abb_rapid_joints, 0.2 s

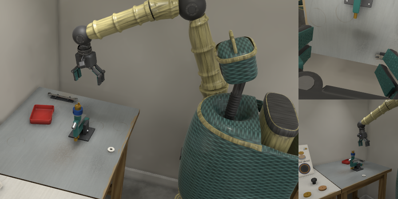R joints 159 -1 6 98 -5 -70 107, 693 -173 237, -14 -8 -99, 98 -16 -13, 112. Torso joints 483. Camera 244 1119 1033, 10 -84 -54, -97 -20 13
MoveAbsJ [159.0,-1.4,6.1,97.6,-4.8,-70.1,107.3], vmax, fine, tool0;
g_MoveTo 112.0;
Set_torso [483.3];

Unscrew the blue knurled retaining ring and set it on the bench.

MoveAbsJ [159.0,-0.4,10.4,97.6,-6.5,-69.1,118.6], vmax, fine, tool0;
